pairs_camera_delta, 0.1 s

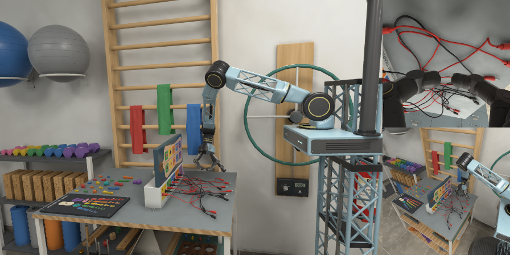R 89 278 1572, -11 97 -21, 99 9 -11, 15, tips 0 -20 158, 30 125 157, 0 18 160, -30 125 157. Camera 1394, -4 -99 -15

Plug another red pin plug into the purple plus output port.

position x=-18 y=-2 z=+8 rotation rx=-0.6 ry=+17.9 rz=+1.4 thumb thumb_x=+0 thumb_y=+0 thumb_z=+0 index index_x=+0 index_y=+1 index_z=+0 middle middle_x=+0 middle_y=+0 middle_z=+0 ring ring_x=+0 ring_y=+0 ring_z=+0
